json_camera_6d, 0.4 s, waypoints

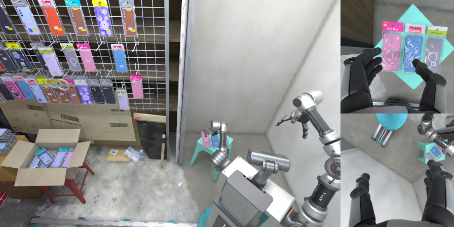R 725 92 1124, 0 73 68, -65 -52 55, 126, tips 0 -75 145, 23 74 147, 0 74 147, -23 74 147. L 400 205 1869, 1 42 91, 100 2 -2, 70, tips 0 45 145, 23 -43 147, 0 -43 147, -23 -43 147. Base. Camera 1995, 0 -73 -68
{"right": {"position": [0.725, 0.092, 1.124], "rotation": [-0.758, 0.442, -0.480, -0.653, -0.518, 0.553], "gripper": 0.126, "thumb": [0.000, -0.075, 0.145], "index": [0.023, 0.074, 0.147], "middle": [0.000, 0.074, 0.147], "ring": [-0.023, 0.074, 0.147]}, "left": {"position": [0.400, 0.205, 1.869], "rotation": [0.023, -0.907, 0.421, 1.000, 0.018, -0.015], "gripper": 0.070, "thumb": [0.000, 0.045, 0.145], "index": [0.023, -0.043, 0.147], "middle": [0.000, -0.043, 0.147], "ring": [-0.023, -0.043, 0.147]}, "base": [0.000, 0.000, 0.000]}

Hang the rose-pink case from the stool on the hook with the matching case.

{"right": {"position": [0.725, 0.092, 1.124], "rotation": [-0.758, 0.442, -0.479, -0.652, -0.519, 0.553], "gripper": 0.126, "thumb": [0.000, -0.075, 0.145], "index": [0.023, 0.074, 0.147], "middle": [0.000, 0.074, 0.147], "ring": [-0.023, 0.074, 0.147]}, "left": {"position": [0.381, 0.237, 1.915], "rotation": [0.032, -0.856, 0.515, 0.999, 0.026, -0.020], "gripper": 0.070, "thumb": [0.000, 0.045, 0.145], "index": [0.023, -0.043, 0.146], "middle": [0.000, -0.043, 0.146], "ring": [-0.023, -0.043, 0.146]}, "base": [0.000, 0.000, 0.000]}
